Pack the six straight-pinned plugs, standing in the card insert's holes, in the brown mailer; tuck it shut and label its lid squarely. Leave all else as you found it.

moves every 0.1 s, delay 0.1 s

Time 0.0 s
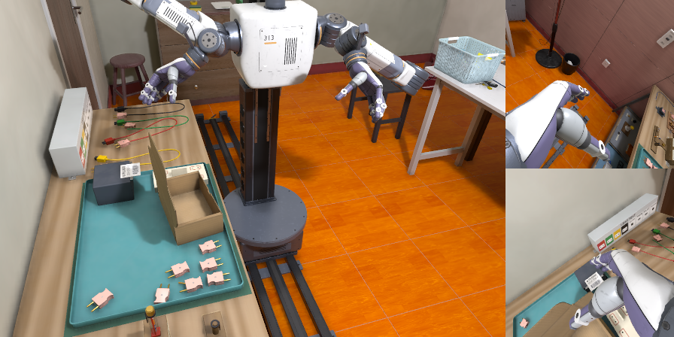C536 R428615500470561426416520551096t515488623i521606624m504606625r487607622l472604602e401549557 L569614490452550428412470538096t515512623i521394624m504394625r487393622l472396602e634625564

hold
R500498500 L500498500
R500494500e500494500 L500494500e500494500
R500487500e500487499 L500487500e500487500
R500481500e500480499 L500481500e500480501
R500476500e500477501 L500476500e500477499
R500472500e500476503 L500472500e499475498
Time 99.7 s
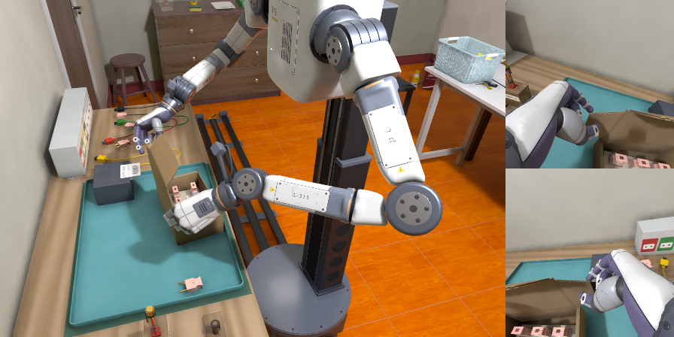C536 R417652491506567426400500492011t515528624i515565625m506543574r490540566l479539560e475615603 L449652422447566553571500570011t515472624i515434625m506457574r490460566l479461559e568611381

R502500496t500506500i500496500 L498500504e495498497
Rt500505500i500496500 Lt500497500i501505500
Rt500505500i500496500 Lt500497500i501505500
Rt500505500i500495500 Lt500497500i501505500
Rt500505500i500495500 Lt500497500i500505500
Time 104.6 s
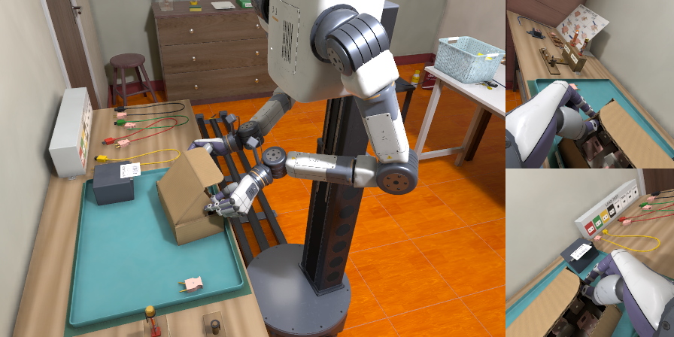C536 R445667489441543431424500565000t518540625i517554626m506545562r490543556l478542551e534635576 L467667444410543500500500600000t515465624i516446626m506455563r490458556l478458551e586634442

Li499490499r500503503
Ri502489496 Lt500501500i499490499m500501507r500502506l501502505
Rt498512496i501490496 L499500500i499496500m500503506l501501504
Lt500498500i500501500m500501507l501501506
Lm500500505r500500502
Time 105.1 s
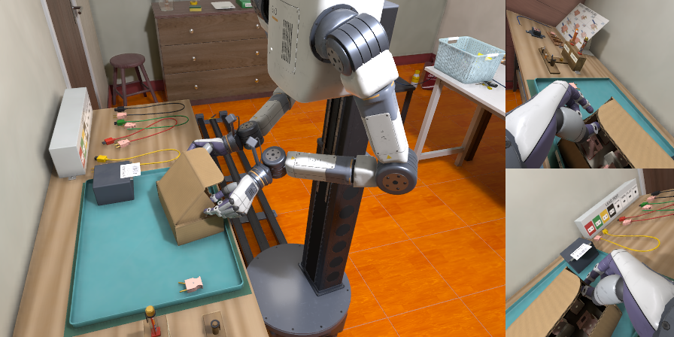C536 R445667490441543431424500565000t517539625i517554625m506545562r490543556l478542551e534635576 L467667444410544500500500600008t515469624i515435625m506457569r490460562l479460555e586634442

Rt497512496 L501500500r500500502l500501504
L505500502i500501500r500500502l500500502
L511500505m500500501r500500502
L518500509r500500502
L520501505500502500500t500510500i499490500
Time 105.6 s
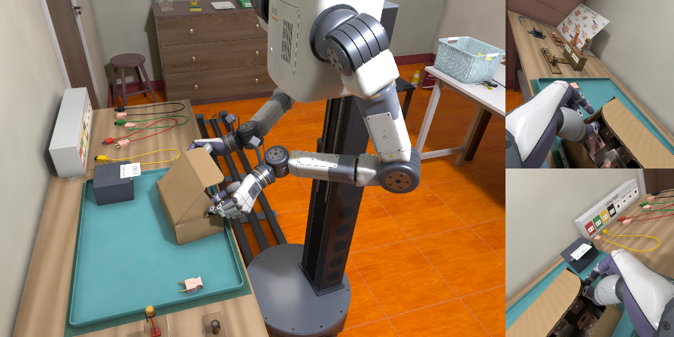C536 R445667489442543431424500565000t517539625i517554625m506545562r490543556l478542551e534635576 L470667445410544500500500600006t515468624i515438625m506457574r490460565l478461559e587633442

L516503490500507500500t500517500i499484500
L510505473500512499500i500485500
L502504461501516498500
L496501458501518497500e503480434
L491497460500518496500
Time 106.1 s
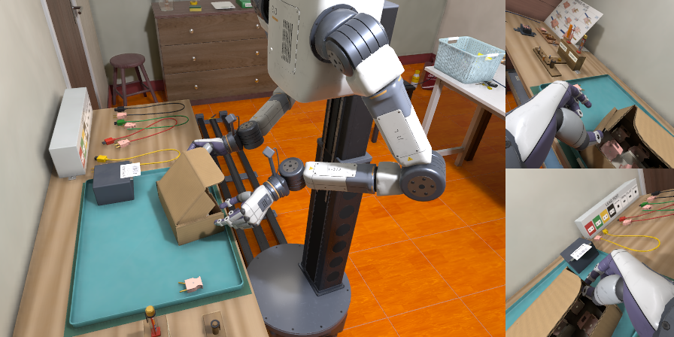C536 R445667490441543431424500565000t517540625i517554625m506545562r490543556l478542551e534635576 L475668434413546519521499598031t515485624i515422625m506457574r490460566l478461560e595625420

L489492464499518495500e495476443
L488486472499518494500e492475448
L486477482499517493500e484472444
L484470496499516490500e473471441
L484466510498514488500e465474448
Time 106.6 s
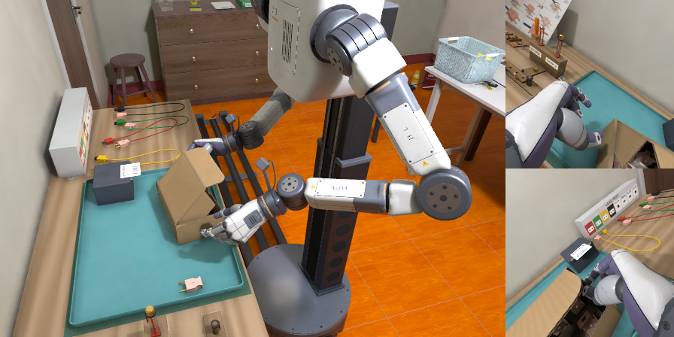C536 R445667490441543431424500565000t517540625i517554625m506545562r490543556l478542551e534635576 L469660423428555543549496587032t515485624i515421625m506457574r490460566l478461560e587612391

L485464525497511486500e461487464
L486465537497510485500e457504481
L488470545497509485500e453521498
L488477548498509485500e448532511
L488482550498509484500e441537521
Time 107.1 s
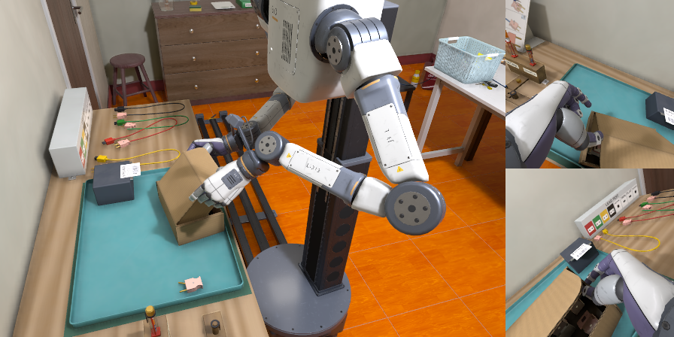C536 R445667490441543431424500565000t517540625i517554625m506545562r490543556l478542551e534635576 L463644442452572550561487578032t515485624i515421625m506457574r490460566l478461560e565616384

L487489549498510484500e438534526
L488497544498511485500e442526526
L489505535499510487500e454516522
L492511524500508490500
Rt496512496 L494513514500506494500
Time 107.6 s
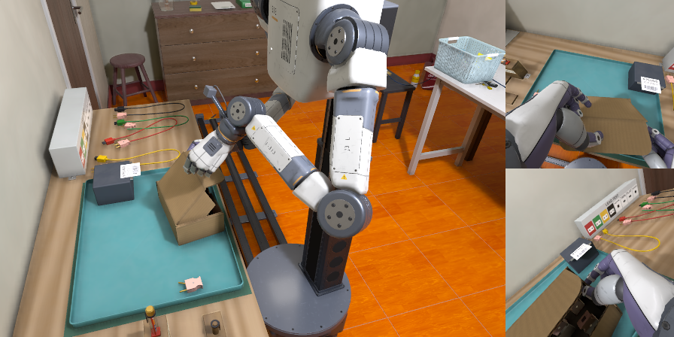C536 R445667490442543431424500565000t516540625i517554625m506545562r490543556l478542551e534635576 L459643461477582553568474568032t515485624i515421625m506457574r490460566l478461560e543627395

hold
L499503501
hold
hold
hold
L502506502499498502500
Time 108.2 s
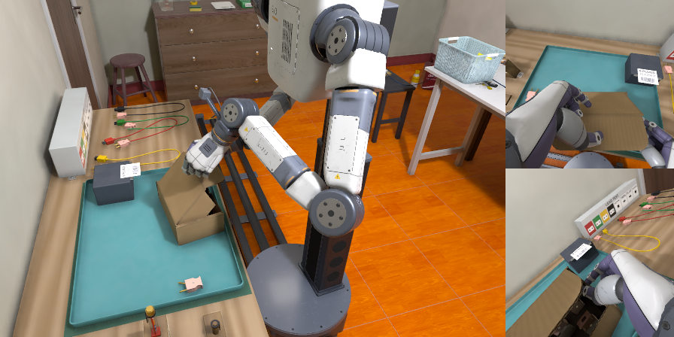C536 R445667489442543431424500565000t516540625i517554625m506545562r490543556l478542551e534635576 L459646463482582554570472566032t515485624i515421625m506457574r490460566l478461560e539628397

Rt498509497i501492497 L504511504498498504500
Rt499503499i500497499 L504511504498498504500
Rt500499500i500501500 L501508501
Rt500497500i500503500 L499505500
R500501499t500495500i500505500
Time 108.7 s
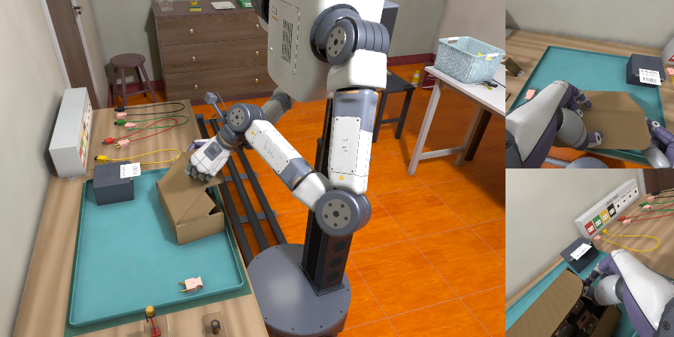C536 R445667490442543431424501565000t516538625i517556625m506545562r490543556l478542551e534635576 L460650464477583552570477568032t515486624i515421625m506457574r490460566l478461560e543629398

R503500501t499492499i499508500m500499505r500498503l500498504 L500501500499500500500
R508500504t499494499m500499504r500497504l500499503 L501501500499500501500t501499500
R516500508t499497499i499502500m500499508r500498506l501498506
R521501512500499500500t499496500i499503500m500500504 Lt500498500i499500500
R519504520501495500500t500497500m500501504r500500503l500500503
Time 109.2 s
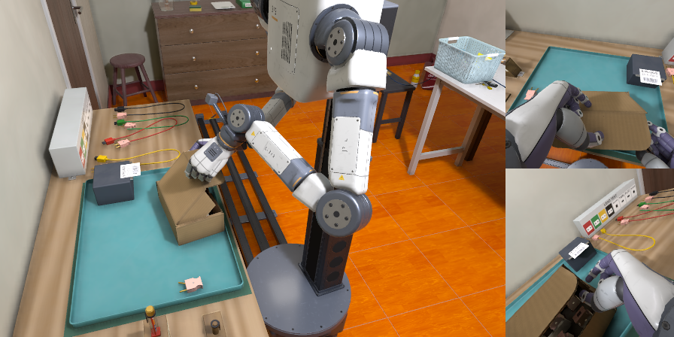C536 R450667492442543431424501564007t515531624i516563625m506544569r490540561l478540556e536634578 L460650464477583551570478568032t515486624i516421625m506457574r490460566l478461560e543629398

R513509526502490500500m500500502r500500502l500500502 L500501500500500501500
R505511527503486499500m500500502r500500502l500500502 L500501501499500501500
R498511523505483497500m500500502r500500502
R487508515507482495500m500500502r500500502e462486537 Li500501500
R477502507508483494500e450490531 L500501500500500501500
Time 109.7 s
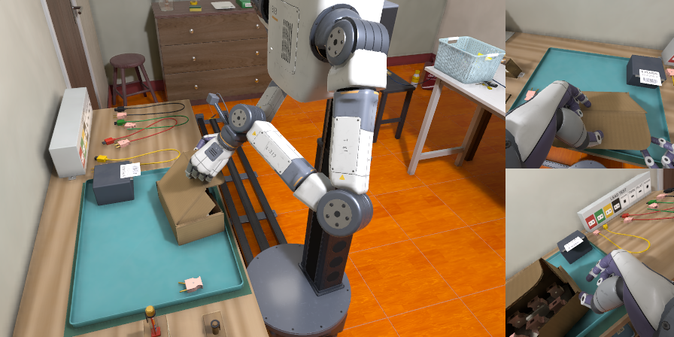C536 R454672503459549423412500547011t515528624i515565625m507544572r490540565l478539559e532625596 L460650464476583550570479568031t515485624i515420625m506457574r490460566l478461560e544630398

R467497498510485493500e437493522 L500502500
R461493491511485492500m500500501e426494513 L501502500499500502500i500502500
R456490482513487491500e418495501
R454488475514489490500e417496488 L500502501499501502500t499500500
R456488469515491489500e423498474 L500501501499501502500
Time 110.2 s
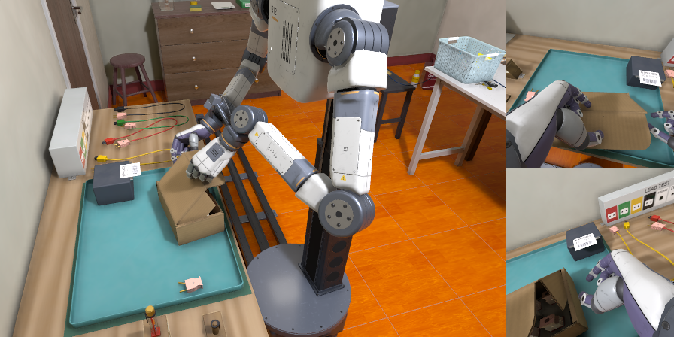C536 R435669498488568428403507522011t515528624i515565625m507544574r490540566l478539559e492622604 L460651465473583549571482568031t515485624i515421625m506457574r490460566l478461560e545630398

R458489464515492488500e430501462 L501502501498501503500t499499500i500502500
R464491458515493488500e439504450 L501502501498502503500
R470494453516493487500e446505439 L501502501497502504500i500502500
R481498448516494487500e455504432 L501502501497503504500i500501500
R490503445515495487500e464503427 L501503502496503505500i500501500
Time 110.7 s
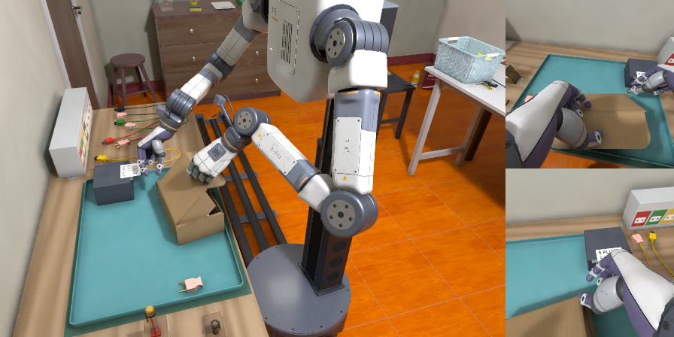C536 R418667478513585448404523515011t515528624i515565625m507544574r490540566l478539559e462623578 L460652465470583547574489566030t515484624i515422625m506457574r490460566l478461560e547629398

R503511446514496488500e477503428 L501504502495504507500
R513517449512496489500e487503433 L501504503494504508500t499499500
R518520460509497492500e497503448 L502505503493505510500
R518520473506498494500 L502505503492505511500t499498500i500502500
R513516488 L501505503492505510500t499499500i500501500
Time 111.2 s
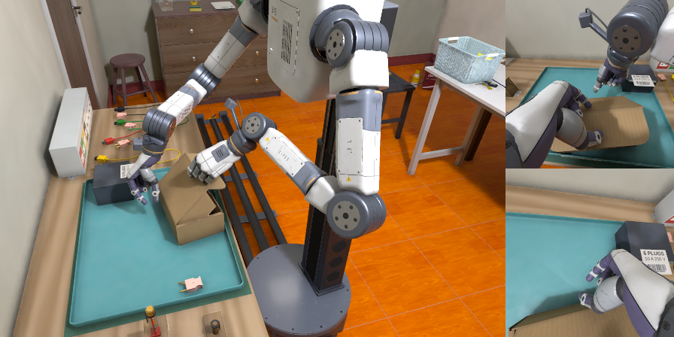C536 R423674457530589465408536514011t515528624i515565625m507544574r490540566l478539559e455624552 L460653466463583542579505561029t516484625i515423625m506457574r490460566l478461560e549629397

R508510497501500499500 L501504503492505509500
R504506502 L500504503493504508500i500499500e504498498
R503504502 L500505502493504509500e504498498
R502503501 L499505502491505510500
L500506502489506512500
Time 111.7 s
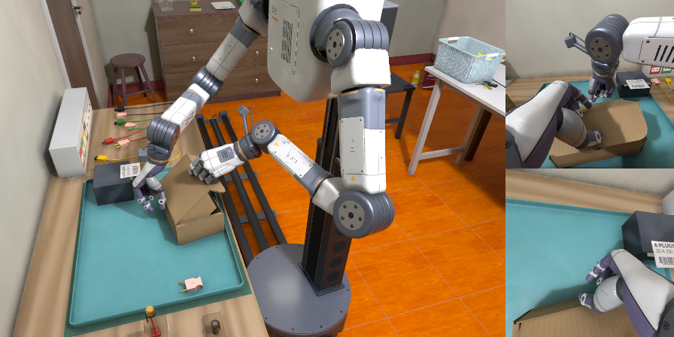C536 R427678455531589467409538515011t515528624i515565625m507544574r490540566l478539559e458626548 L461655467452581533581527552029t515483625i515423625m506457574r490460566l478461560e553628396

L500506503488506513500
L500507503488506513500t498498500i500501500
L499507503488505513500t498498499
L498507502487505513500e501500500
L498506502487505513500
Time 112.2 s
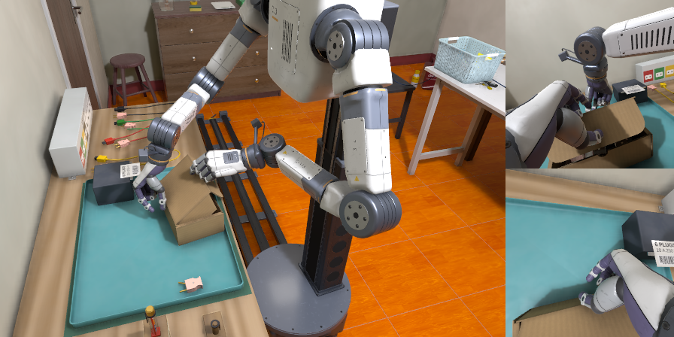C536 R427678455531589467409538515011t515528624i515565625m507544574r490540566l478539559e458626549 L460657468439575524577551537028t515483624i515424625m506457574r490460566l478461560e556628397

L498506501487505513500
L498506501487505513500t498499500
L498506501487504513500t498500501i500501500
R500500500 L497506501489502513500t499500501
L497506499492500513500
